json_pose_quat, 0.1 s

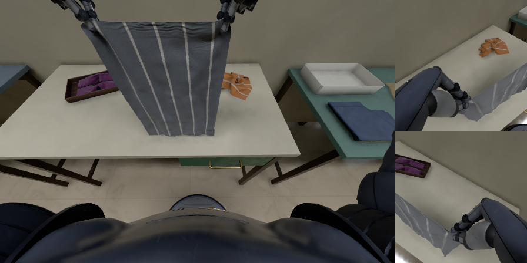R 457 -55 1292, -18 32 -93, 98 18 -13, 0, tips 15 40 125, 25 46 124, 6 51 127, -10 43 56, -22 42 51. L 461 221 1293, -19 -31 -93, -97 20 13, 0, tips 14 -42 125, 24 -47 124, 7 -50 127, -10 -43 56, -22 -42 51. Base. Head 0 57. Camera 120 0 1404, 54 0 -84, 0 -100 0
{"right": {"position": [0.457, -0.055, 1.292], "rotation": [0.174, -0.638, -0.747, -0.063], "gripper": 0.000, "thumb": [0.015, 0.040, 0.125], "index": [0.025, 0.046, 0.124], "middle": [0.006, 0.051, 0.127], "ring": [-0.010, 0.043, 0.056], "little": [-0.022, 0.042, 0.051]}, "left": {"position": [0.461, 0.221, 1.293], "rotation": [0.177, 0.631, -0.753, 0.060], "gripper": 0.000, "thumb": [0.014, -0.042, 0.125], "index": [0.024, -0.047, 0.124], "middle": [0.007, -0.050, 0.127], "ring": [-0.010, -0.043, 0.056], "little": [-0.022, -0.042, 0.051]}, "base": [0.000, 0.000, 0.000], "head": [0.000, 1.001]}

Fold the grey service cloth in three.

{"right": {"position": [0.443, -0.044, 1.291], "rotation": [0.178, -0.635, -0.749, -0.060], "thumb": [0.019, 0.072, 0.110], "index": [0.018, 0.033, 0.118], "middle": [0.004, 0.034, 0.117], "ring": [-0.011, 0.044, 0.055], "little": [-0.021, 0.041, 0.052]}, "left": {"position": [0.446, 0.234, 1.293], "rotation": [0.177, 0.632, -0.753, 0.054], "thumb": [0.018, -0.073, 0.110], "index": [0.019, -0.034, 0.119], "middle": [0.004, -0.034, 0.117], "little": [-0.021, -0.042, 0.051]}, "base": [0.000, 0.000, -0.001]}
